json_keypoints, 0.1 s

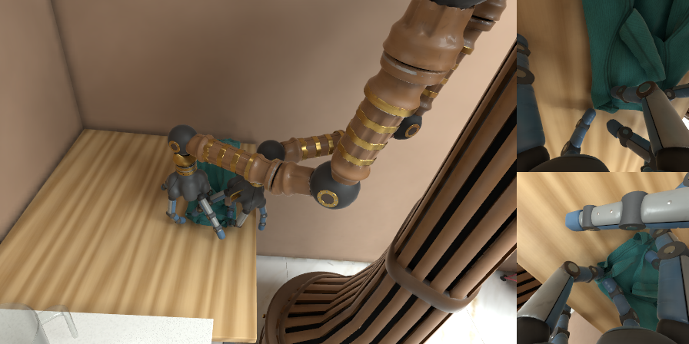R 433 229 15, 24 25 -94, 73 -68 0, 2, tips 0 -12 175, 115 0 177, 1 10 173, -116 0 177. L 535 303 25, -6 -3 -100, -9 -100 4, 48, tips 0 34 179, 146 0 157, 0 -34 179, -146 0 157. Camera -21 806 827, 42 -65 -63, -78 -62 12
{"right": {"points": [405.2, 198.9, 127.6, 425.3, 236.9, 15.0, 441.6, 221.6, 15.0], "thumb": [0.0, -11.7, 174.6], "index": [115.4, -0.1, 177.1], "middle": [0.6, 10.2, 172.7], "ring": [-116.1, 0.1, 176.7]}, "left": {"points": [541.5, 307.0, 144.5, 531.9, 269.2, 26.1, 537.9, 336.7, 23.5], "thumb": [0.0, 33.9, 178.6], "index": [145.8, -0.1, 157.4], "middle": [0.2, -33.5, 178.9], "ring": [-145.8, -0.1, 157.5]}}

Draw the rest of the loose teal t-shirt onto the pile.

{"right": {"points": [405.2, 198.8, 124.0, 426.0, 235.7, 11.3, 440.6, 222.1, 11.4], "thumb": [0.0, -7.2, 172.3], "index": [115.6, -0.1, 177.3], "middle": [-0.4, 3.7, 169.4], "ring": [-115.7, 0.1, 176.9]}, "left": {"points": [541.6, 306.5, 143.6, 532.0, 268.4, 25.2, 538.0, 336.3, 22.5], "thumb": [0.0, 34.4, 178.6], "index": [145.5, -0.1, 156.9], "middle": [0.2, -33.4, 178.9], "ring": [-146.2, -0.1, 158.0]}}
